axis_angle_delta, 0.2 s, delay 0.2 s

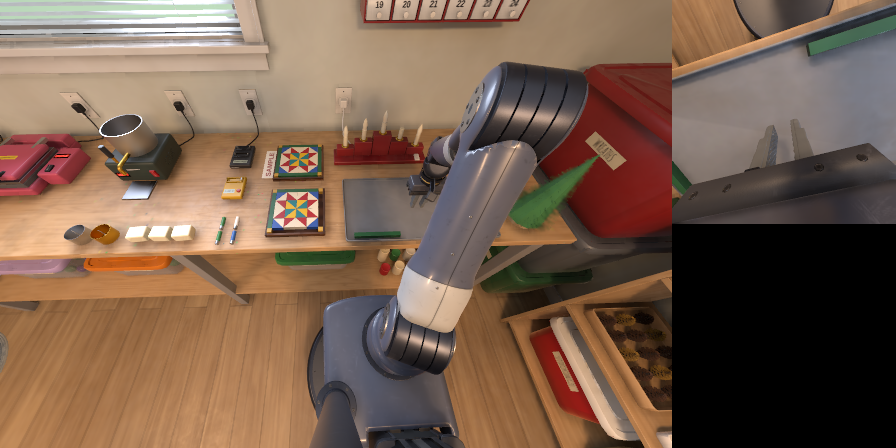R 477 -155 69, 1 1 -100, 0 100 1, 22. Base. Camera 11 150 687, 54 -2 -84, -5 -100 0

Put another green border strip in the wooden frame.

position: 0.9 -12.1 0.0; rotation: -1.00 0.04 -0.02 0.5
base: 0.0 0.0 0.0
